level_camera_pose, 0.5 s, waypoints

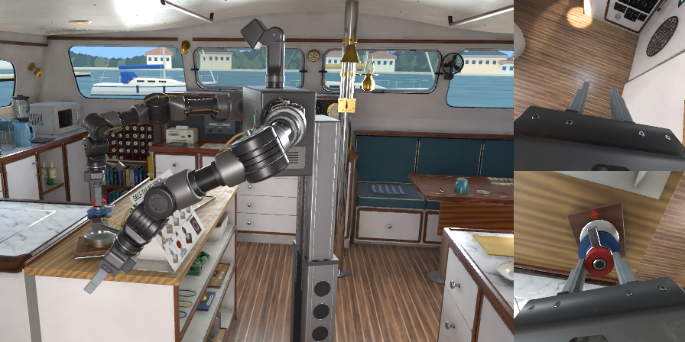R -585 513 1667, 0 100 0, 30 0 -95, 48. L -379 515 1009, -64 77 -1, -1 0 100, 37. Camera 707, 0 23 97, 100 -1 0
R354628667500600500530500405048 L405629502436577499499500600037

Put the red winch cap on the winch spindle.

R354629666500600500488500401043
